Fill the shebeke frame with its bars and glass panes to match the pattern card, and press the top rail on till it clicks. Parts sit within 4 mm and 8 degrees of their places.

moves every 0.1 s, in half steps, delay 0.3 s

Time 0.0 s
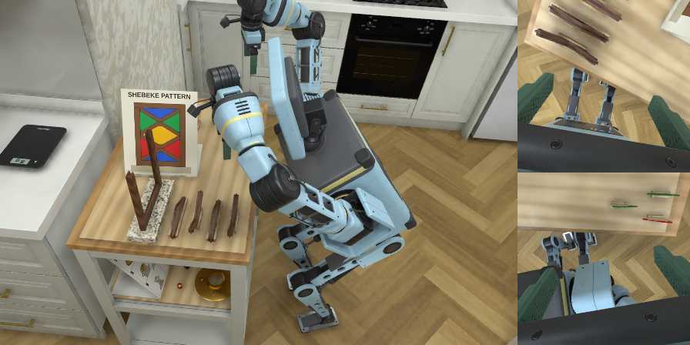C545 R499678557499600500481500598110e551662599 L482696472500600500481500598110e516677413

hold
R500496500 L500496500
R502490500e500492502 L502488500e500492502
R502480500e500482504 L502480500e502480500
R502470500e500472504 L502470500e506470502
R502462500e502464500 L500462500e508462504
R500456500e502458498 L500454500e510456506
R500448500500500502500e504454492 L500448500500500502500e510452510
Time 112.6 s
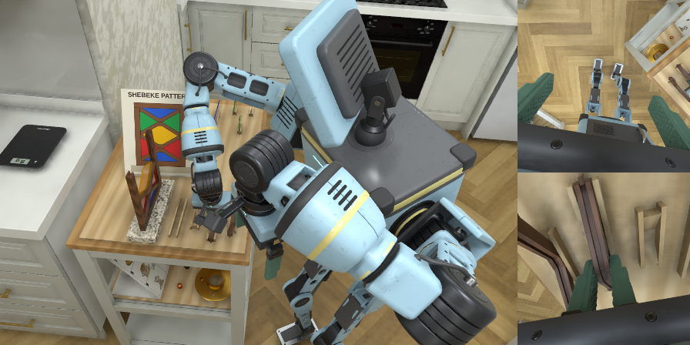C545 R474752450502597525400500508015e465652498 L504652352500600500456500590110e565622311

R494418501500520500500
R487414500502538499500
R482426500501550497500e520476530
R479444499499558498500e515486526
R477454498500562500500e513492521
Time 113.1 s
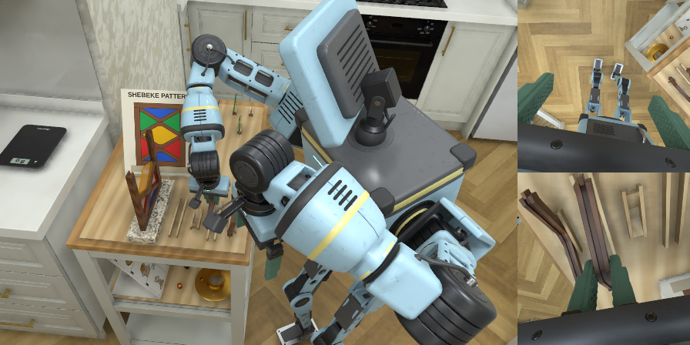C545 R473733451504597524402499519015e470643504 L504652352500600500456500590110e565622311

R477454498502562499500
R479456497502560499500
R479456497500560500500
R479456497500560500500
R477456498500560500500
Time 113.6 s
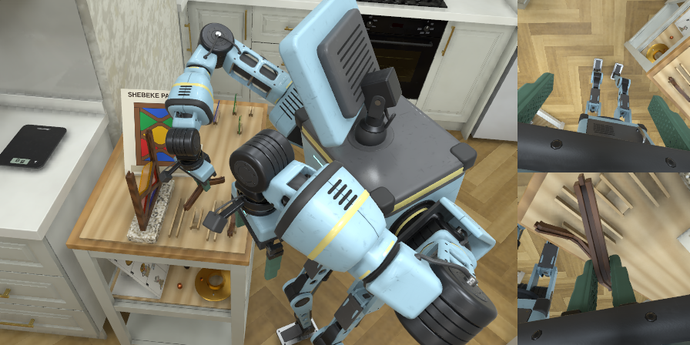C545 R468719450517597519423501564015e474638511 L504652352500600500456500590110e565622311

R476456497500560500500
R476456497500560500500
R476456497500560500500
R475454495500562500500e513490513
R474456497502560499500e513490512
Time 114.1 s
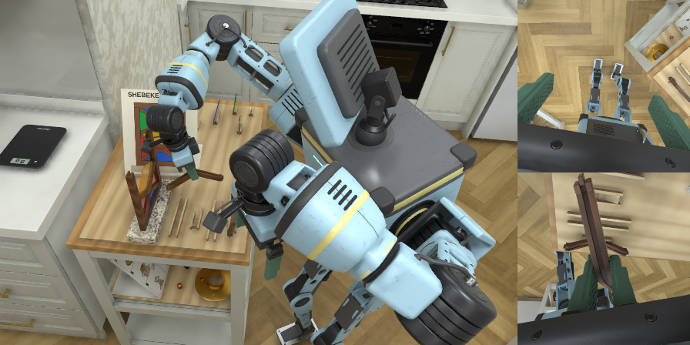C545 R461705449525597505477501597015e478634515 L504652352500600500456500590110e565622311

R474456497502560499500e514488511
R473456496501560502500
R473456496501560502500
R473454496500560500500
R472458498500562500500
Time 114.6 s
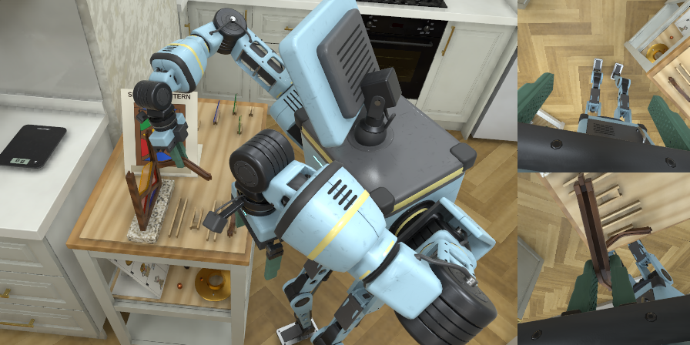C545 R454693449524597490535501594015e482630518 L504653352500600500456500590110e565622311

R470460497500562500500
R468460498500560500500
R466462499500560500500
R463466498501560502500e505496502
R462474499501562502500e501500502
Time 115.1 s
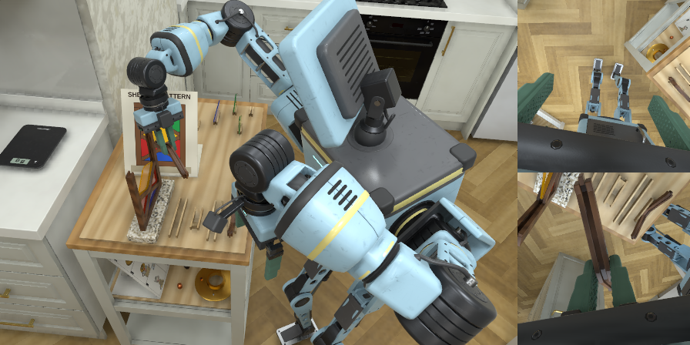C545 R446681448515597478581501558015e487625519 L504652352500600500456500590110e565622311

R458480501500560500500
R462484499498550501500e500492491
R470494499500536500500e494504496
R483500502500520500500e494504496
R494500501e498502501
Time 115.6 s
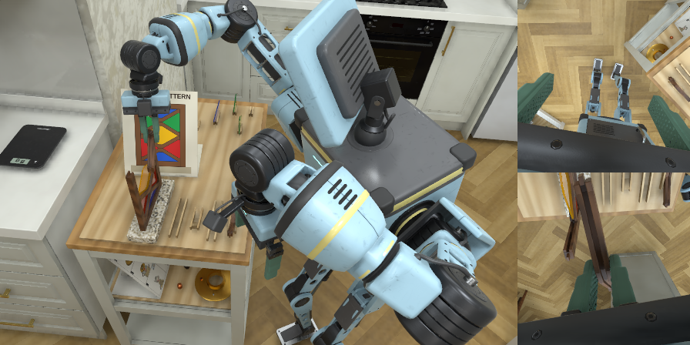C545 R435673448501596473600501505015e489622518 L504652352500600500456500590110e565622311

hold
hold
R488506515498500501500
R472512534494500501500
R460518549491500500500
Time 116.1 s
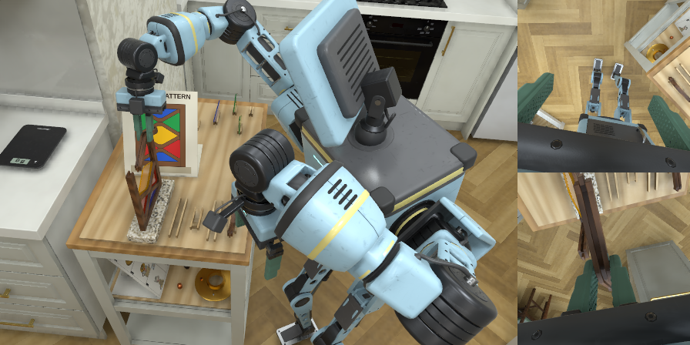C545 R432672448497596473600501492015e488622518 L504652352500600500456500590110e565622311

R456524554489500501500
R468532539
R483540520
R494534505
R500524500498500501500
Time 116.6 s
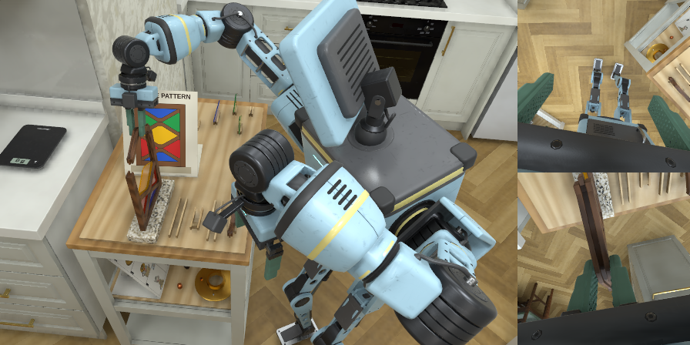C545 R423677458497594467600501492015e487628523 L504652352500600500456500590110e565622311

R501516502
R500514504500500500500
R500508504
R500506504502500499500
R501506502508500498500
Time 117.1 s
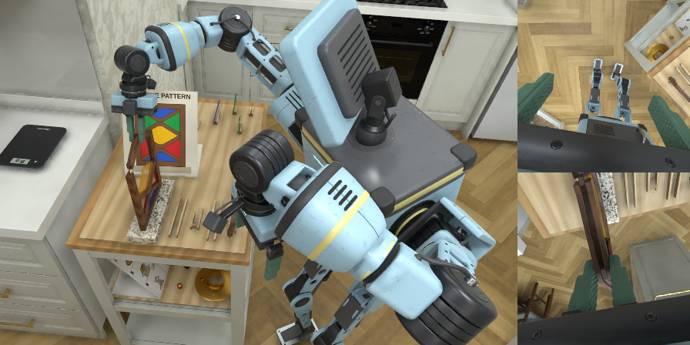C545 R422684460496594466600501492015e486632526 L504652352500600500456500590110e565622311

R500508500513500498500
R500510500511500499500
R500510500507500501500
R500508500504500500500
hold
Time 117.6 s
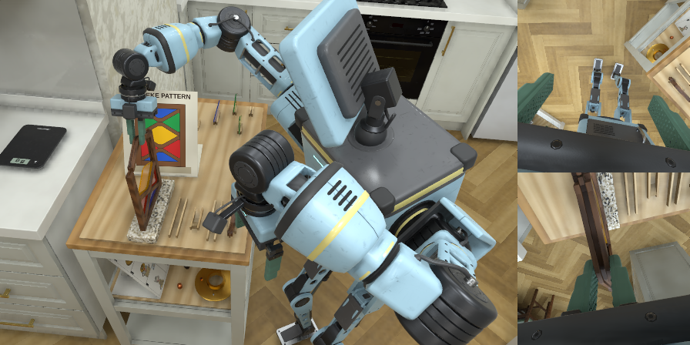C545 R422686460497596471600501492015e485631524 L504653352500600500456500590110e565622311

hold
hold
R500510500
R500522500
R500538500
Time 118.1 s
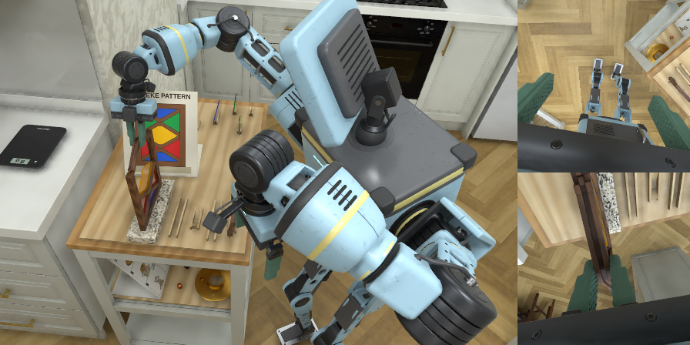C545 R422687460497596473600501492015e484631522 L504652352500600500456500590110e565622311

R500550500
R500560500
R500562500
R500560500
R500552500
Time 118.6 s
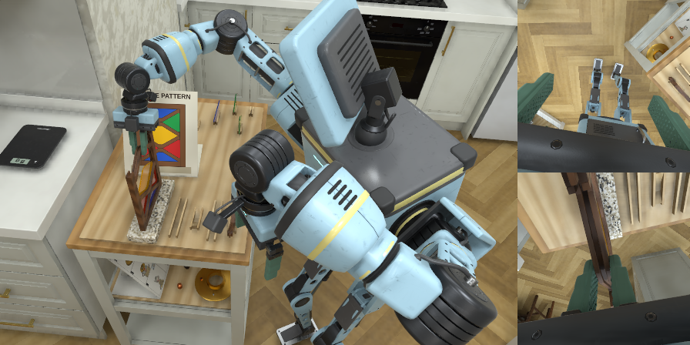C545 R422695460497596474600501492015e483633523 L504652352500600500456500590110e565622311

R500536500
R500520500
R500512500
R500510500
R500508500
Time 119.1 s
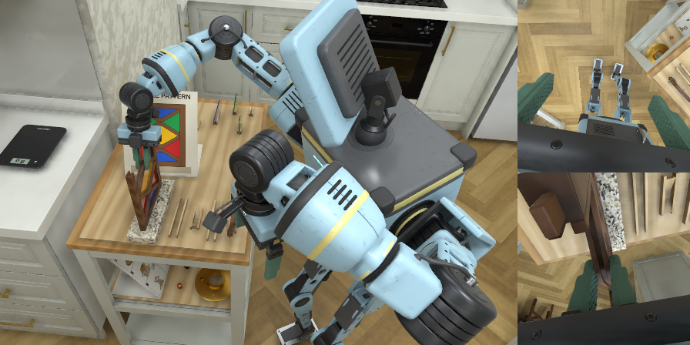C545 R422710460497596474600501492015e481638523 L504652352500600500456500590110e565622311

hold
hold
R500502500500500500517
hold
hold
hold
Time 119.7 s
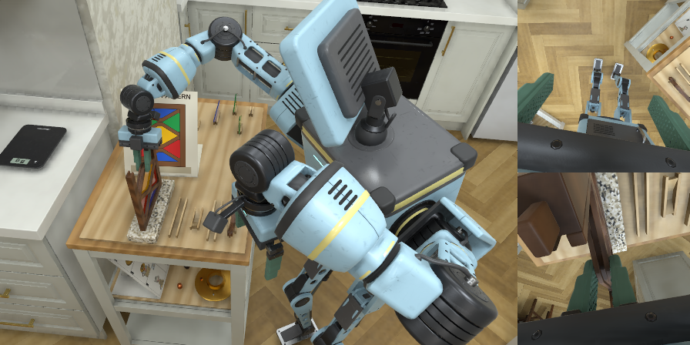C545 R422712459497596474600501492015e480638523 L504652352500600500456500590110e565622311

R500486500
R500464500
R500436500
R500412500
R500424500
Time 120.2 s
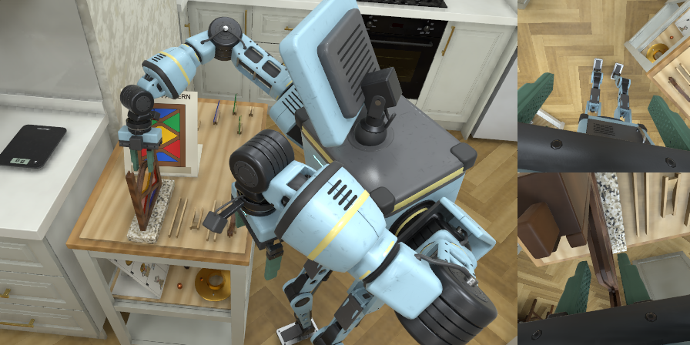C545 R422711460497596473600501492032e480638523 L504652352500600500456500590110e565622311

R500464500e509478491
R500494500e504480487
R500494500502500499503e504480487
R501454502506502499500e509474487
R505426509515502499495
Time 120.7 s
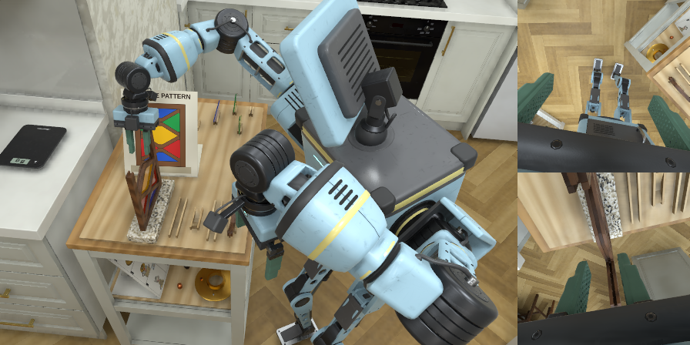C545 R422695460497596473600501492032e484632522 L504652352500600500456500590110e565622311

R511440521534506496500
R517474534551508494500e501460445
R533496548551496494500e508470467
R551506561543482496500
R564512569526470498500
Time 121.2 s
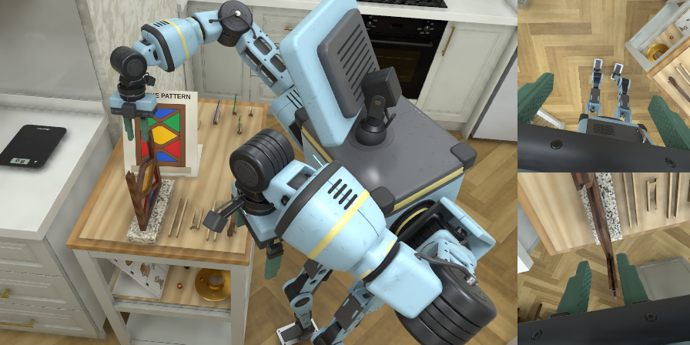C545 R423683462498599487599501489031e486623516 L504652352500600500456500590110e565622311

R572516567509462500500
R573518564499456498500
R572518562496456497500
R569518557496458497500
R567518553497458499500
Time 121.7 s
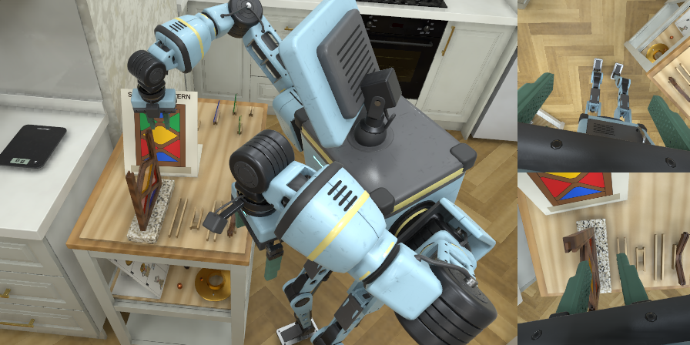C545 R438685478497598518600502509031e494619522 L504652352500600500456500590110e565622311

R559516546499464498500
R549512538499472498500
R542510535498474496500e541546542
R543512536500472496500e562508529
R551512544501470497500e584486525
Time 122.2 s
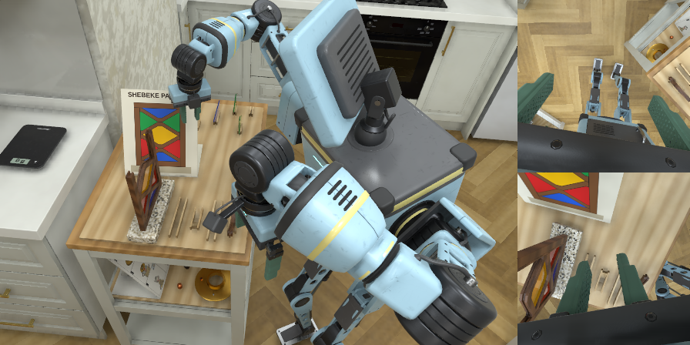C545 R455689493491599514590502544031e509636548 L504652352500600500456500590110e565622311

R559514546499466498500
R565514552496462497500
R570518559498458496500
R573516560498456496500
R573518560498456496500
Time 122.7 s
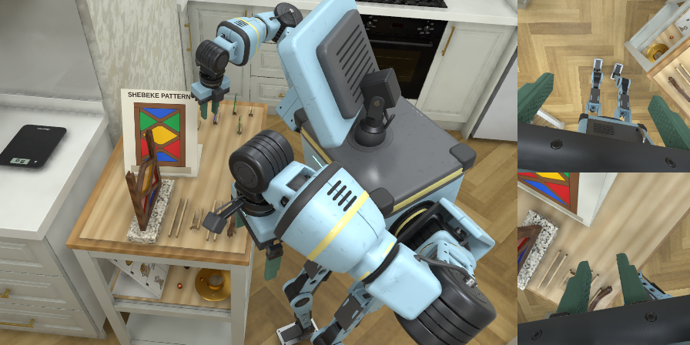C545 R469693506488599510572501570031e528640557 L504652352500600500456500590110e565622311

R567518565500452496500e612548499
R559520571500448496500e590586506
R534524581500446496500e561596510
R507528589502444495500e530568507
R484530589502446495500e504536504
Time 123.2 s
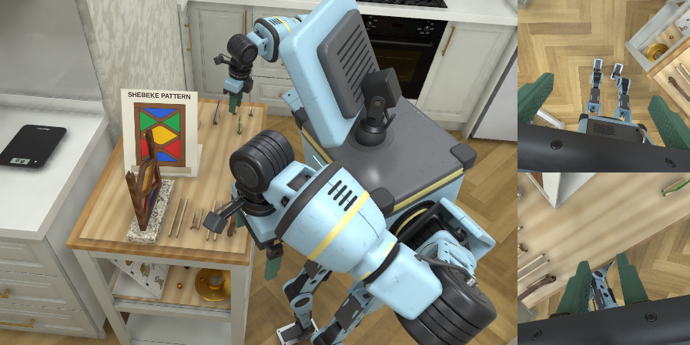C545 R489698523488599504537501593031e562645558 L504652352500600500456500590110e565622311

R471528589503446496500e486520507
R464526588504446498500e474514511
R464528588504448498500e465512511
R464530588504448496500e461500511
R463528591505448497500e458494510
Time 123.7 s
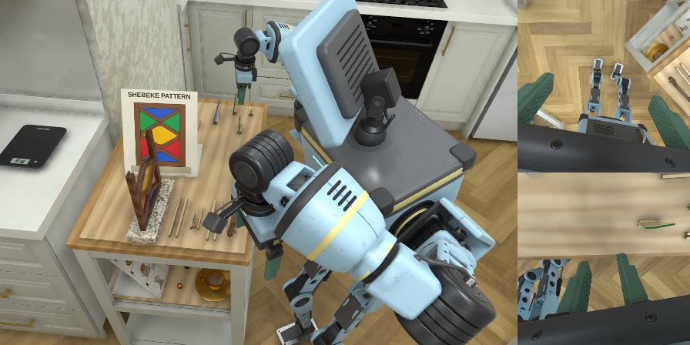C545 R491706546491600498486501599031e570662560 L504653352500600500456500590110e565622311

R462526589504448498500e454500510
R462526589504448498500e448506508
R462526589504448500500e444508508
R462528589504448500500e441510507
R460526590506448499500e434510507
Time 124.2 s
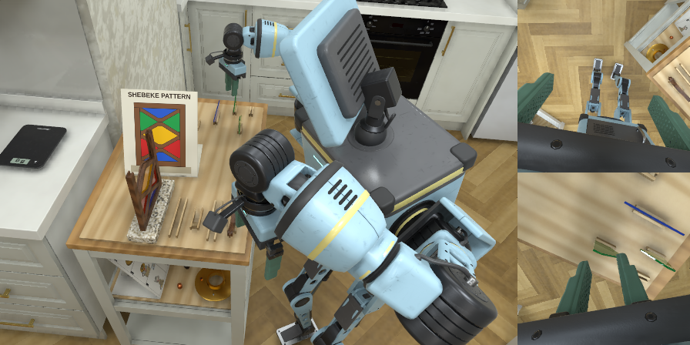C545 R481714570495600496440500580031e560664563 L504652352500600500456500590110e565622311

R460528590506448499500
R462528589506450499500
R463526586506450499500
R469520572504458500500
R475514553504470500500
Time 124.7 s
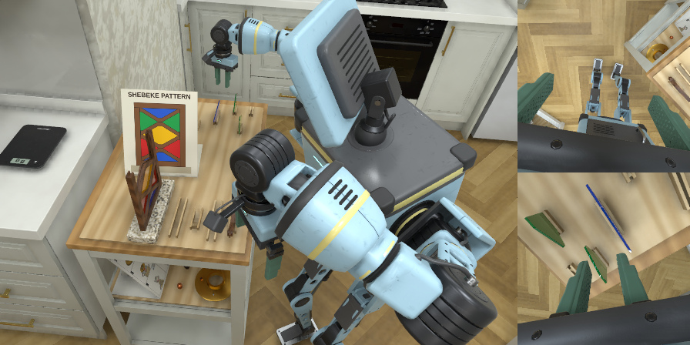C545 R473721592497600498411499546031e543667565 L504652352500600500456500590110e565622311

R484508530503482501500
hold
hold
hold
hold
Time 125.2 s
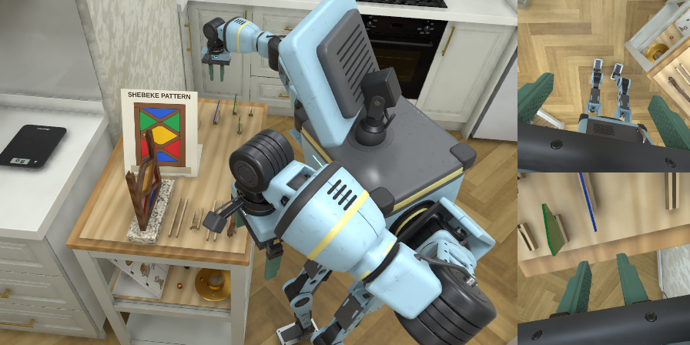C545 R466727611499600500400499510031e526670563 L504652352500600500456500590110e565622311

hold
hold
R497500499
hold
hold
hold
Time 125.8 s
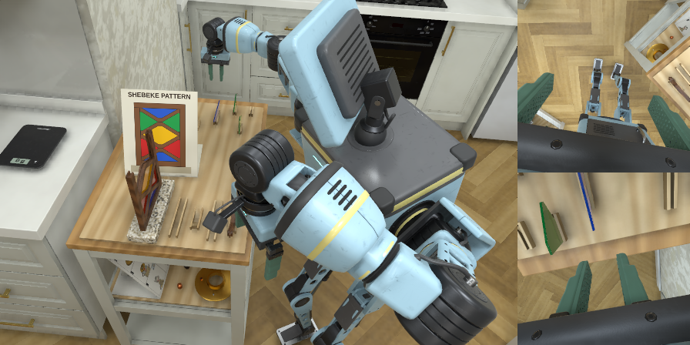C545 R465727611498600500400498509031e526670563 L504652352500600500456500590110e565622311

R518510491
R541522479501500497500
R565534469
R575544462
R569550463e586510501
R553552471498500501500
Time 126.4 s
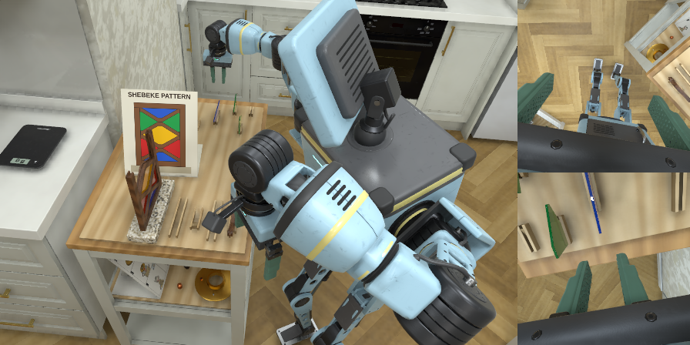C545 R467729610498600501400498509031e532669564 L504653352500600500456500590110e565622311

R529554486
R509552495
R502542499
R500528500
R500514500
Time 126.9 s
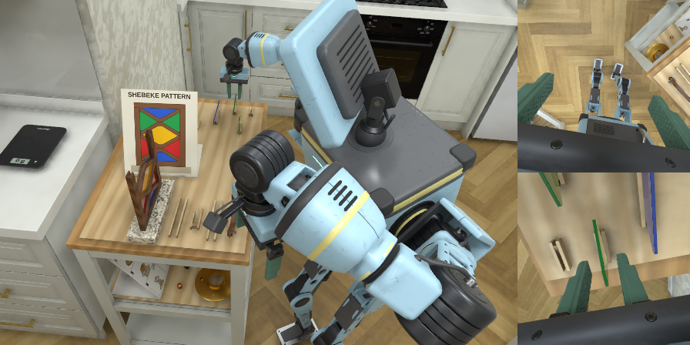C545 R484743601499600501400499509031e550671564 L504652352500600500456500590110e565622311

hold
hold
R500498500500500500469
hold
R500500500
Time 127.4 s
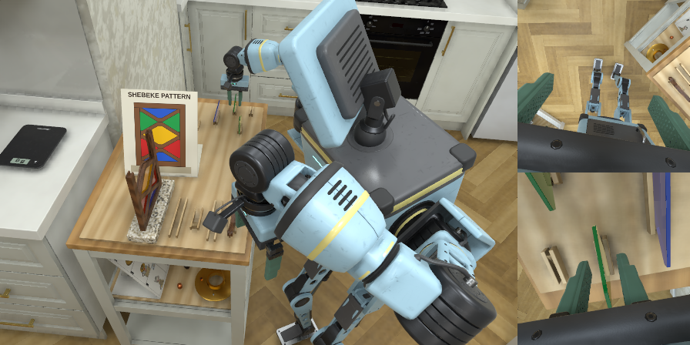C545 R484750601499600501400499509031e549673565 L504652352500600500456500590110e565622311

hold
hold
hold
hold
hold
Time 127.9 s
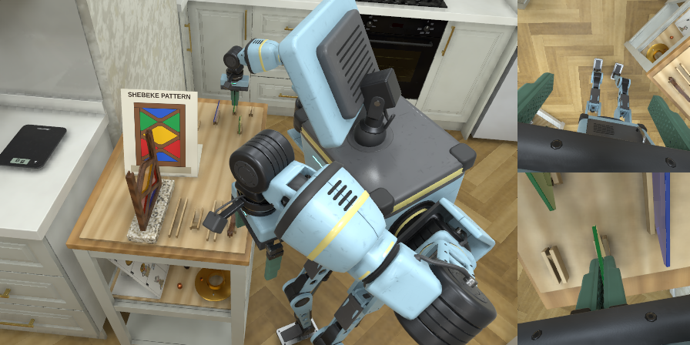C545 R484750601499600501400499509003e549673565 L504652352500600500456500590110e565622311

hold
R500502500
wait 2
R500484500
R500466500
R500448500
R499434498
R497418490
R491406478
R485402461e510474497
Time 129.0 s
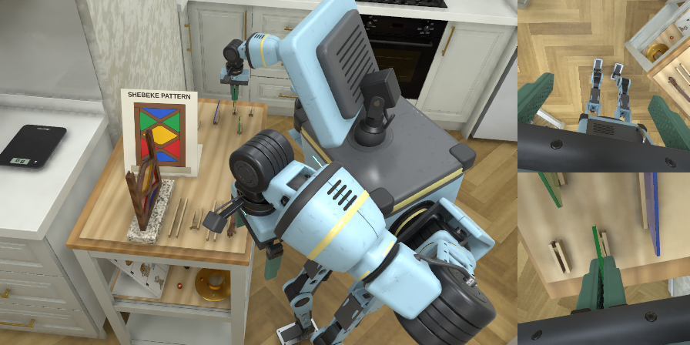C545 R484743601499600501400499509003e550671564 L504652352500600500456500590110e565622311

R479402446e505476497
R475404437e496474497
R474404435e490474498
R472404436
R472406436e479462495
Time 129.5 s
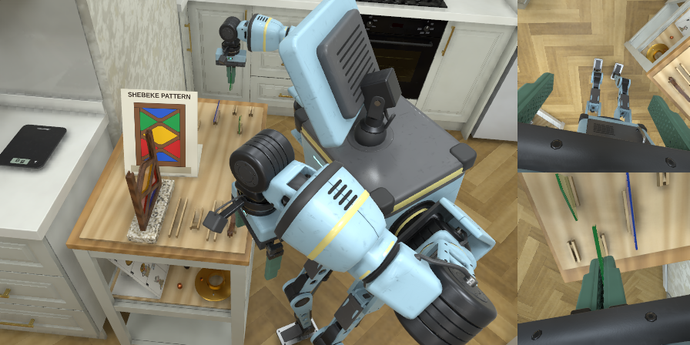C545 R481718593499600501400499509003e553663564 L504652352500600500456500590110e565622311

R475408437e479434486
R474406435e480418479
R475406432498502501500e478418475
R474408430e475426472
R469418426e467442474
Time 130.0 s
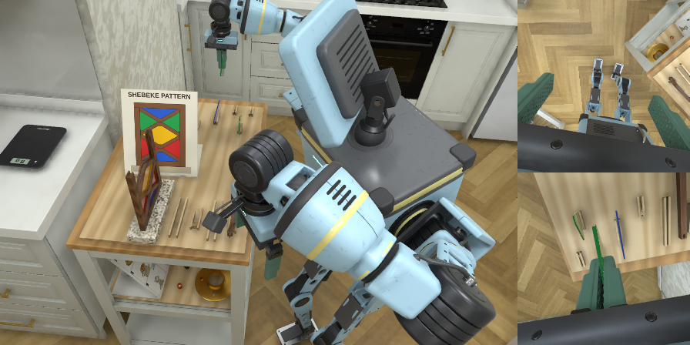C545 R473688573499600501400499508003e549651562 L504653352500600500456500590110e565622311

R466432419e464440469
R461462405e462450470
R457490394e455470478
R454506391e449482483
R454510391e444482479
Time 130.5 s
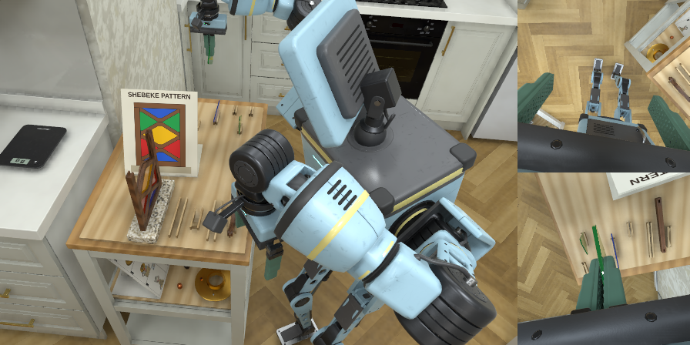C545 R466667554499600500400499509003e541632554 L504652352500600500456500590110e565622311

R456514390e440480474
R456514390e436478467
R454512391e433484465
R454514391e430482455
R454512391e434472441
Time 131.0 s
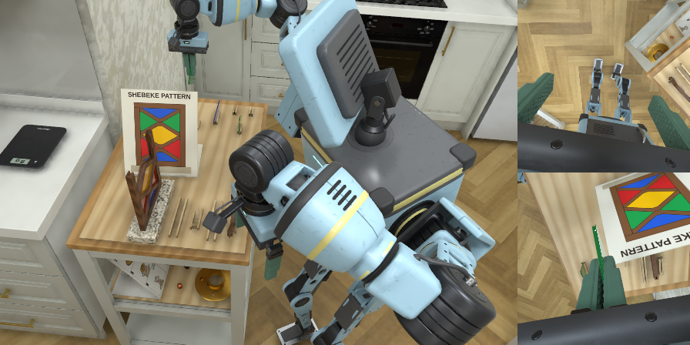C545 R452668520499600500400499508003e526624547 L504652352500600500456500590110e565622311

R455510393e439468432
R457512398e438482435
R460510408e441498445
R469508430e451508462
R479504454e467510479
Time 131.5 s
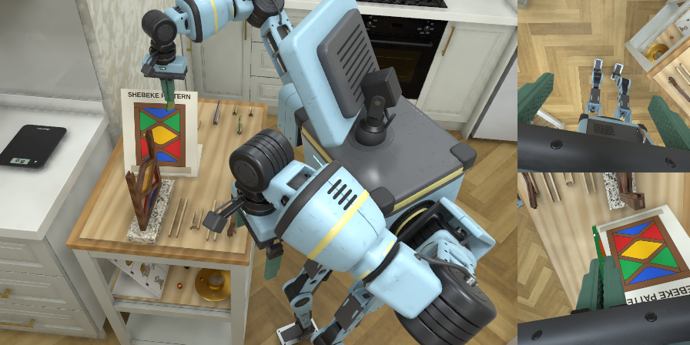C545 R440671489500600500400500508003e508617532 L504652352500600500456500590110e565622311

R490502480e483508493
hold
R498500501
hold
R497500499
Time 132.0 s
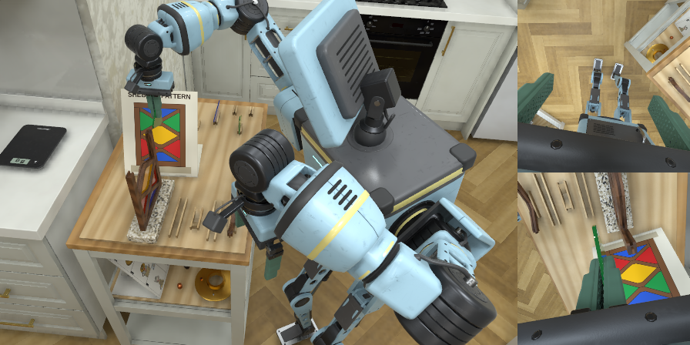C545 R435673475499600499400499508003e496618523 L504652352500600500456500590110e565622311

R483504497
R465508493
R452514489498500501500e462520479
R449522488e461526481
R465532493
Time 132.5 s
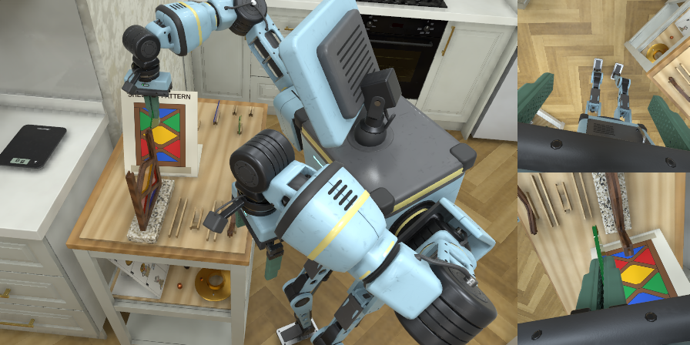C545 R432674475499600499400499508003e495618522 L504652352500600500456500590110e565622311

R485536497
R497528499
R500520500
R500516500
R500514500
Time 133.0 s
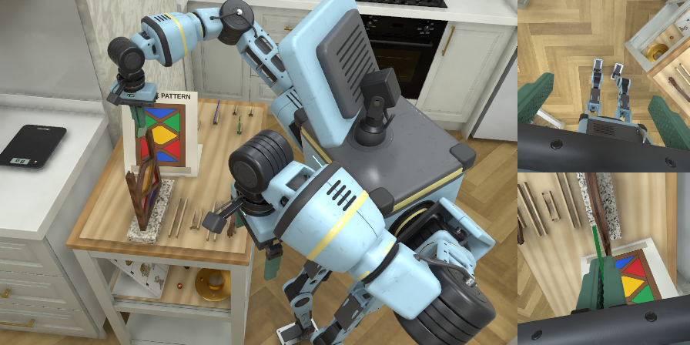C545 R423681472499600498400499508003e487623517 L504652352500600500456500590110e565622311

R500508500
hold
hold
hold
R498510501
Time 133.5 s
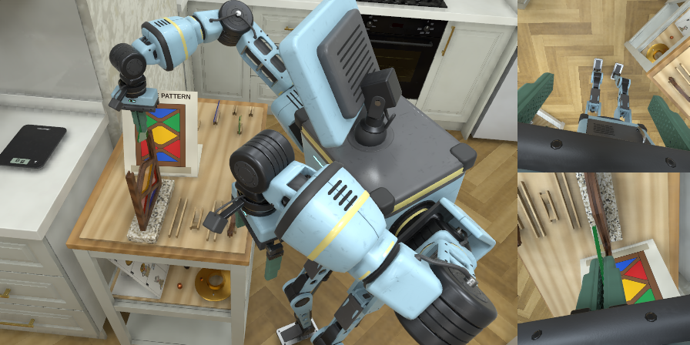C545 R423685472499600498400499508003e486624518 L504652352500600500456500590110e565622311

R498524501
R498540501
R498550501
R498558501
R498560501
R498550501
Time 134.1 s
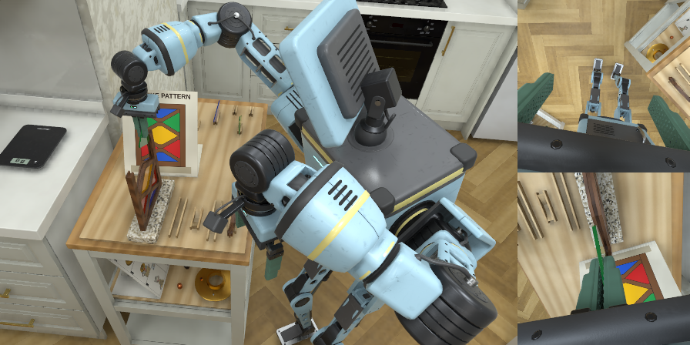C545 R423691472499600498400499508003e486626519 L504652352500600500456500590110e565622311

R498538501
R500526500
R500516500
R499510503
R499508503
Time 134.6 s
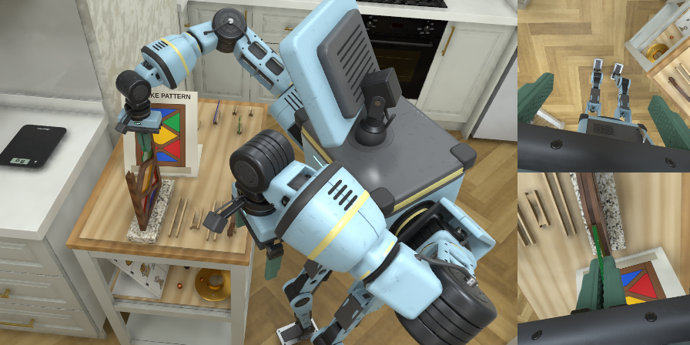C545 R423704473499600498400499509003e483631520 L504652352500600500456500590110e565622311

R499506503
hold
hold
R499502503500500500517
hold
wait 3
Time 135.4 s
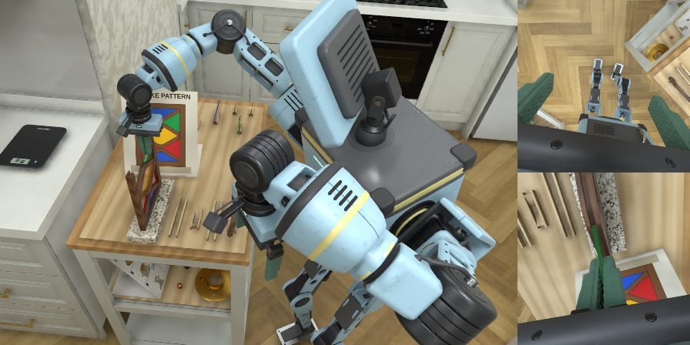C545 R423706473499600498400499508003e482632520 L504652352500600500456500590110e565622311

hold
hold
hold
R499486498
R500464500
R500438500
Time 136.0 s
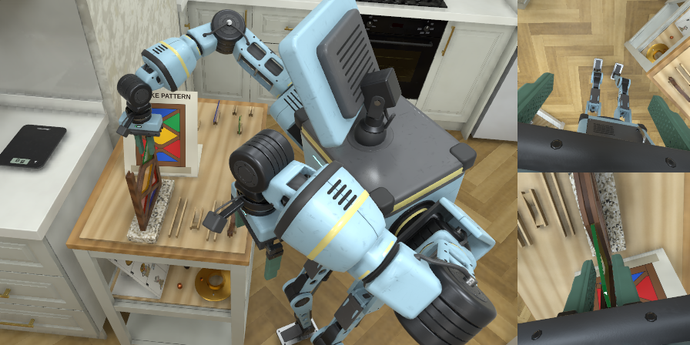C545 R423707473499600498400499508020e482632520 L504652352500600500456500590110e565622311

R500414500
R506408512500500500510e525468501
R520418539
R532438571
R541460598
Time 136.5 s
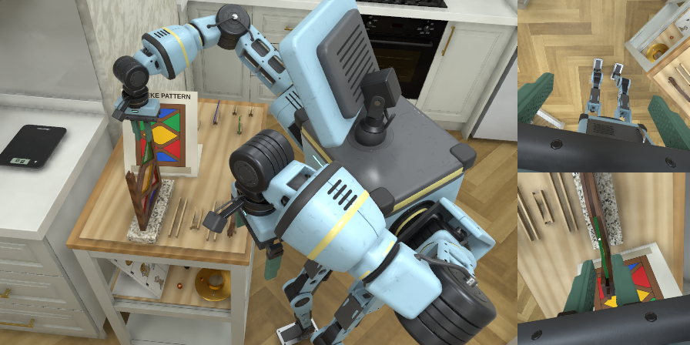C545 R423694473498600498400499508020e485628520 L504652352500600500456500590110e565622311

R547476611
R550480612
R549480610
R547480606
R544482601504498498500
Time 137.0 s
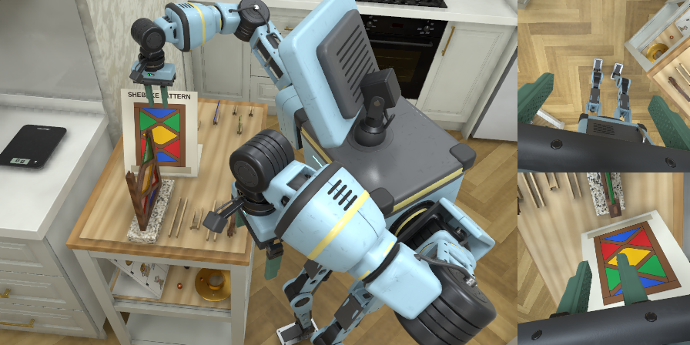C545 R433677497498600498400498509030e498629536 L504652352500600500456500590110e565622311

R539486590e537542537
R536488585e551506526
R539490590e573464515
R547496602e585442504
R547516602e581458504
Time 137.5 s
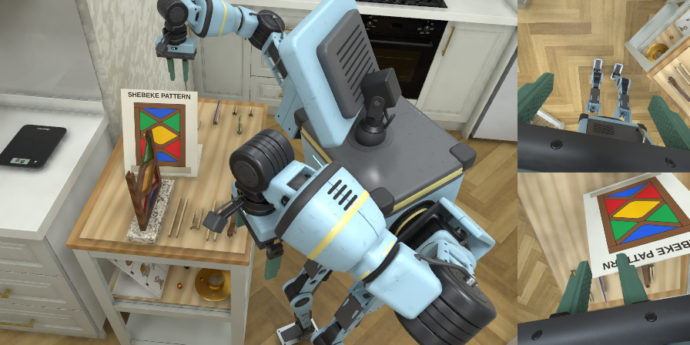C545 R445672525498600498400498508030e511645553 L504652352500600500456500590110e565622311

R541552594e564494512
R534580584
R532594576
R531596570
R530596568502500499500
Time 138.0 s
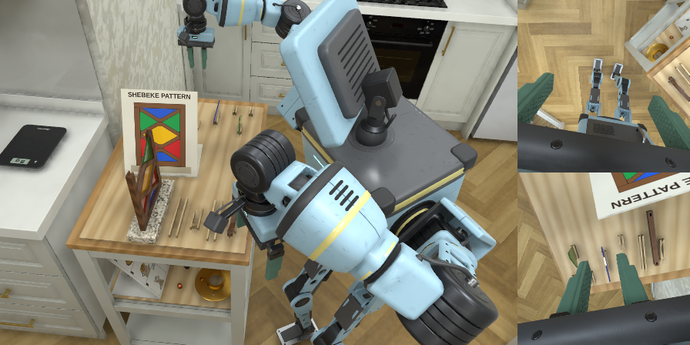C545 R456676549498600499400498508030e532637556 L504652352500600500456500590110e565622311

R530598568
R530598568
R529596566
R527590562
R522574552
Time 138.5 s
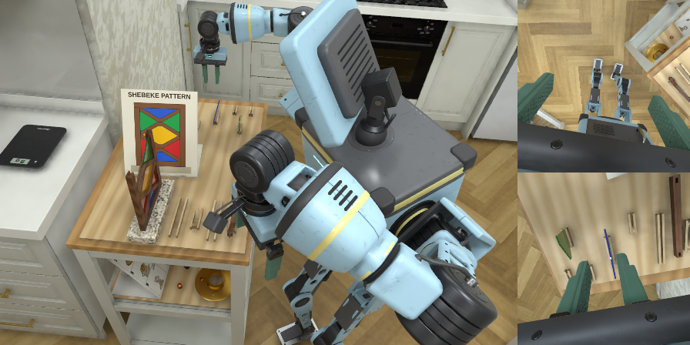C545 R464703569499600499400499508030e541644560 L504652352500600500456500590110e565622311

R515552535503498501500
R510530520
R505512509
hold
hold
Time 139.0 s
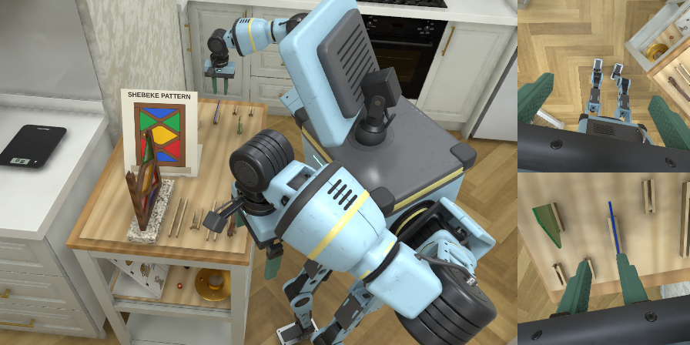C545 R471726585498600500400498507030e542650562 L504652352500600500456500590110e565622311

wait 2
R513508491
R530516480500502500500
R547526469
R559534461
R562538459
